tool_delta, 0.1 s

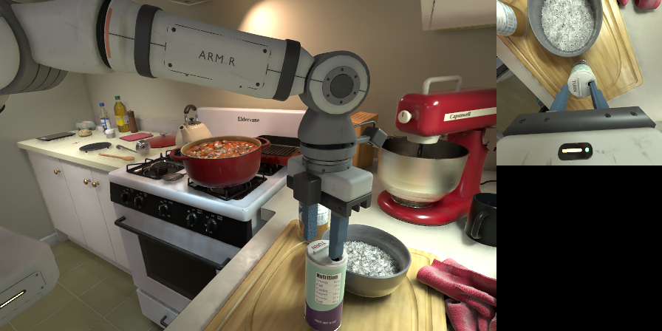R 98 246 329, 0 100 0, 52 0 -85, 41. Camera 418, -2 35 94, 100 6 0

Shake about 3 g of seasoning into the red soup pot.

R495499489497507513526
